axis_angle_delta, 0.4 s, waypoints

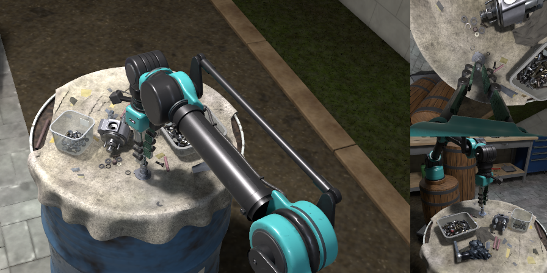R 717 633 80, 0 0 -100, 95 -31 0, 18. Camera -99 260 1009, 70 19 -69, 36 -93 11

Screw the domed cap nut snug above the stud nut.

position: 0.0 0.0 0.1; rotation: 0.00 0.00 1.00 41.1
